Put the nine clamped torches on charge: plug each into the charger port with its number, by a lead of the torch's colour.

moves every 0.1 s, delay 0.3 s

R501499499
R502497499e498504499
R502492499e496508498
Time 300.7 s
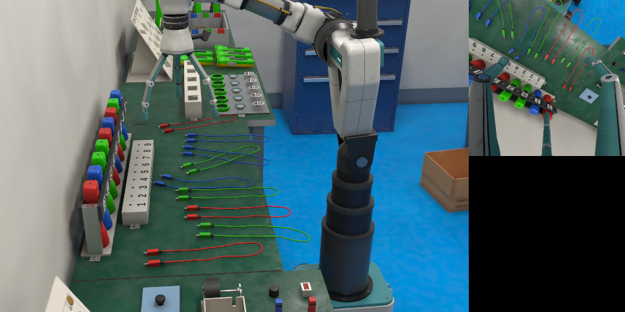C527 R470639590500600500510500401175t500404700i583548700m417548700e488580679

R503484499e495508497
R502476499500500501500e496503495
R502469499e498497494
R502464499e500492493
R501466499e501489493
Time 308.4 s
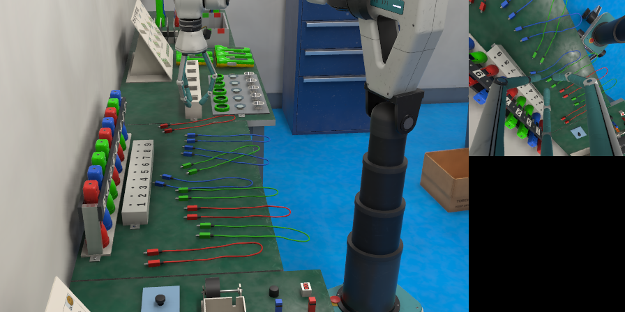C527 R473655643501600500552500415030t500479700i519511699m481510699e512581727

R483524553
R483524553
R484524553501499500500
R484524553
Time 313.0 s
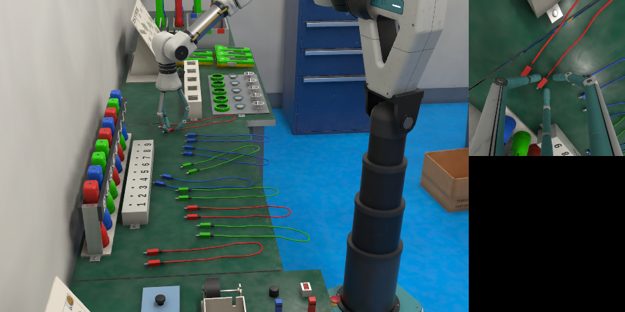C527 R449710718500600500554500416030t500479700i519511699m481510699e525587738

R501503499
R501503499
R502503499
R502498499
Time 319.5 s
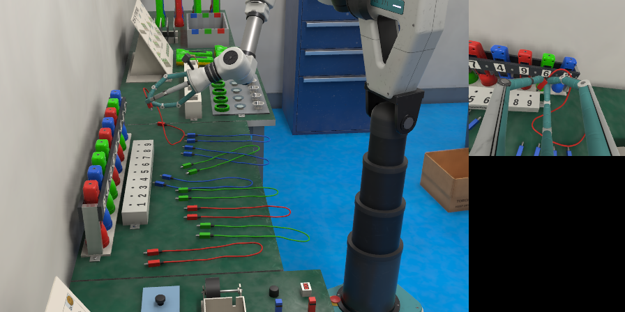C527 R436673681409542503510517598006t500486699i506504697m494504698e532586742

R478533488516493500500
R480525493
R487515496
hold
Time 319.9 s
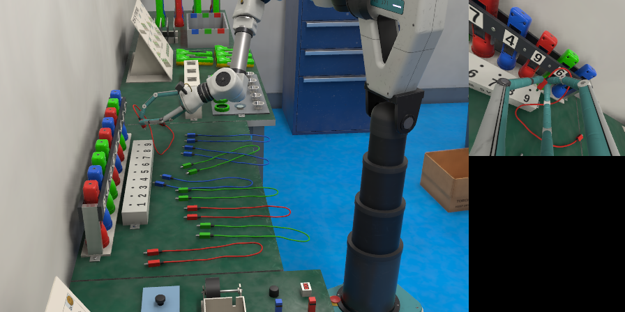C527 R430687676409542503496484599006t500486699i506504697m494504698e521594734

hold
hold
R501498500
hold
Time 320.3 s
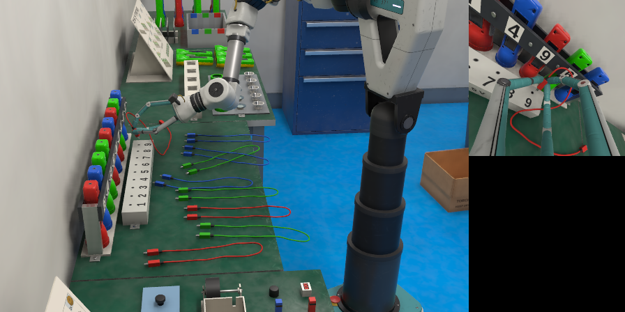C527 R426691675409542503495482598006t500486699i506504697m494504698e518597731

hold
hold
R501505499499500500500
R501512499498500500500
R500515499
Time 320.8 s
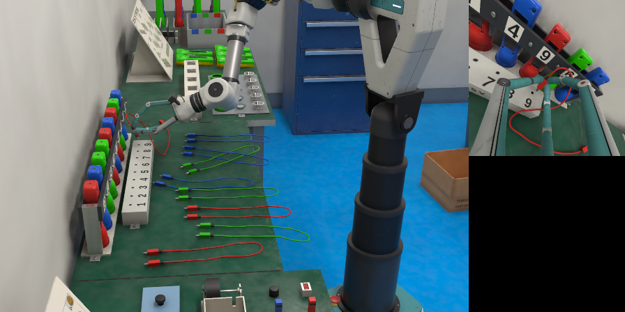C527 R426691675409542503495482598006t500486699i506504697m494504698e518597731

R498513500498500500500
R498510501
R501508500
R504506500500500499500
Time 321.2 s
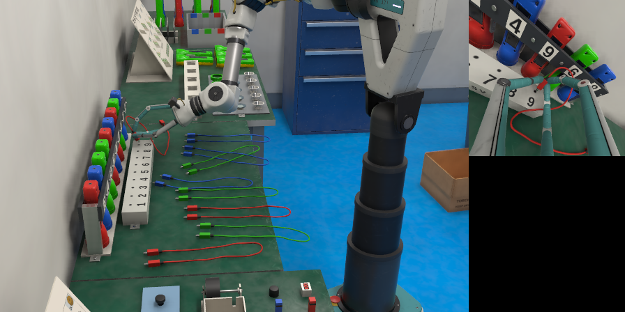C527 R426695675409542502495484599006t500486699i506504697m494504698e517599729

R507504500500500498500
R508503500500500496500t500522493i481489491m519488491
R509502501500500494500t500524492i478488489m521486489
R509501501500500493500t500526490i475485487m523484487
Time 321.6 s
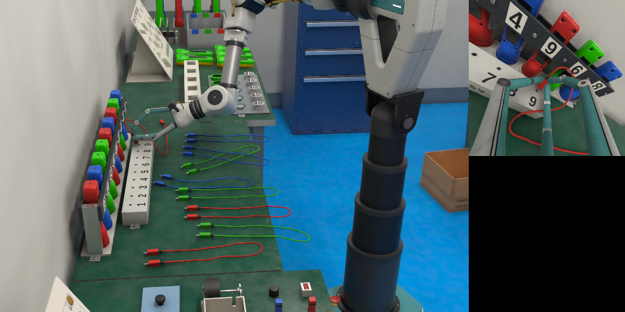C527 R425697675409542502495485599007t500486699i507504698m495504698e516599728

R509501502501500492500
R509501501501500492500
R509501501501500492500
R508502501500500494500
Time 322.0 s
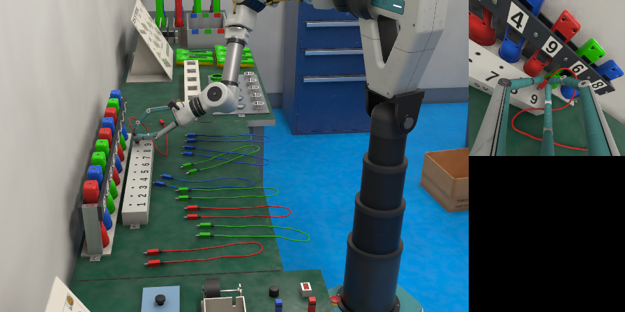C527 R427697675412547502494485599006t500487699i506506697m497506697e517598730

hold
hold
Ri478483488
hold
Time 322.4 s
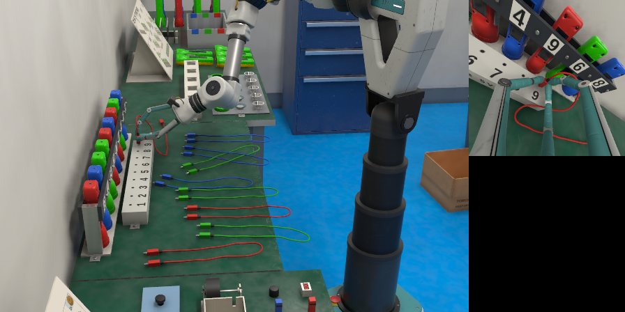C527 R429697675415552502493486599005t500487699i505506697m497506697e519596731

hold
hold
hold
hold
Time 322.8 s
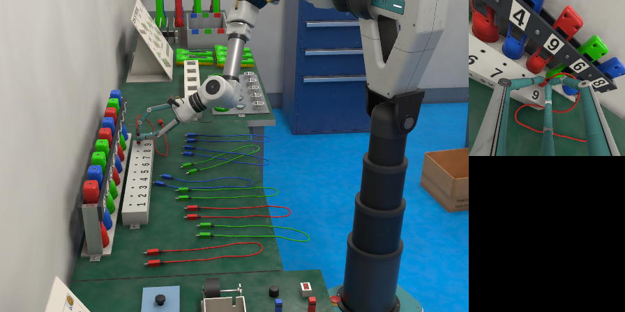C527 R429697675415552502493486599005t500487699i505506697m497506697e519596732

hold
hold
R503502501502500499500
R503503500503500499500t500529488i474480485m526480483
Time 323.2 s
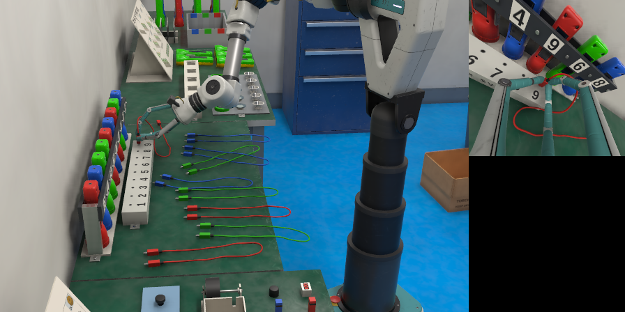C527 R429697675415552502493486599005t500487699i505506697m497506697e519596732

R503504500t500530487i473479484m527479482
R503506500503500499500
R503507501
R504509501
hold
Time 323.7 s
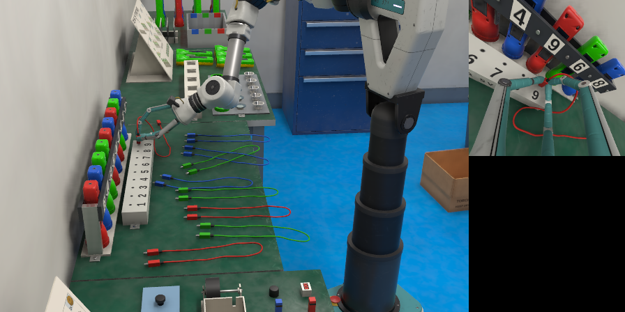C527 R429697675415552503493484598005t500487698i505506697m497506697e518596731

hold
hold
hold
R504502502
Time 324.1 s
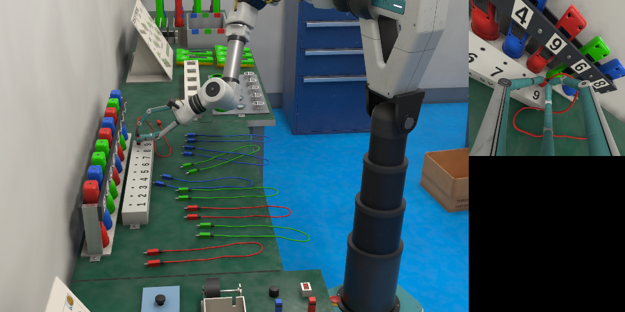C527 R429698674415552503493483598005t500487698i505506697m498506697e518597730

R504500502t500523491i479483489m520483488
R504499502t500508497i493494497m507494496
Rt500499500i500501500m500501500
Ri501501500m499501500
Rt500499500i501501500m499501500
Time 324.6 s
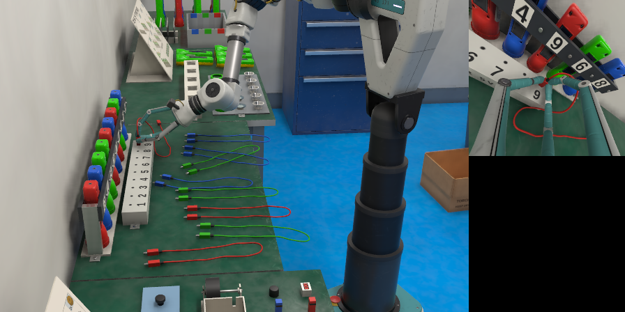C527 R429698675415552503493483598006t500487699i505506697m497506697e518597730

Ri501501500m498501500
Rt500500499
hold
R503497499t500500499i502501500m498501500
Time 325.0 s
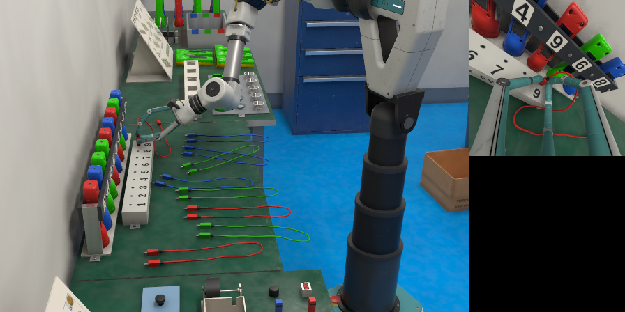C527 R429699675415553503493483598012t500483699i508507697m495508697e518597731

R511491499t500496500i507503501m491503501
R522483500t500494501i508503502m490503502
R536474503t500496501i507502502m491502502
R544469507497501498500t500500501
R540470513488508492500
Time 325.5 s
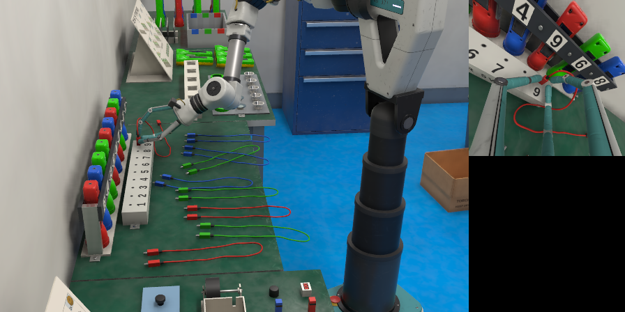C527 R432697675415553504493482598025t500478699i514510698m487510698e519596732

R529474518477517485500i501500500m499500500
R517480519469525482500
R509486518465531481500
R505490516464535483500
